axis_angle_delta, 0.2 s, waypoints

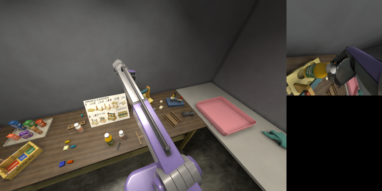R 832 -10 368, -22 -20 -95, 64 -77 2, 26, tips 15 24 122, 24 65 123, 6 63 122, -8 29 65, -17 31 57. Base. Camera 37 145 897, 70 -23 -67, -31 -95 0

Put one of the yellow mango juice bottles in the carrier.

position: -0.9 -1.6 -9.1; rotation: -0.24 0.41 -0.88 0.5; gripper: 1.1; thumb: 0.2 2.5 -0.9; index: -0.3 -1.6 -0.4; middle: -0.1 -0.9 -0.4; ring: 0.0 0.0 -0.1; little: 0.1 0.0 0.1
base: 0.0 0.0 0.0
